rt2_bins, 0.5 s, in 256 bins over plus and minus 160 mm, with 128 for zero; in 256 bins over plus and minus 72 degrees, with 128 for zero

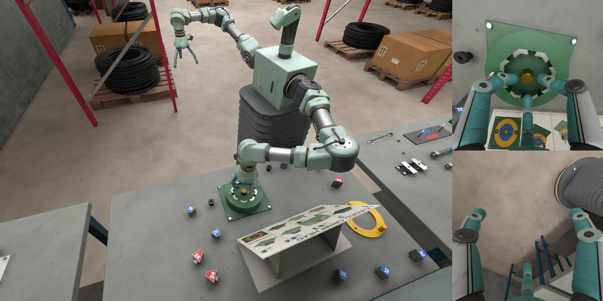R 385 -520 1153, 0 0 -100, 0 100 0, 142, tips 0 -82 147, 71 41 147, -71 41 147. L 412 364 943, 0 -3 -100, -85 -52 2, 41, tips 0 28 146, 24 -14 146, -26 -15 146. Base. Camera 695 776 1702, -29 -62 -73, -91 42 0

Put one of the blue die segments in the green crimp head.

0 128 128 128 128 128 128 0 128 128 128 128 128 128 128 128 128 128 128 129 128 128 128 184 128 132 128 125 130 128 131 129 128 128 128 128
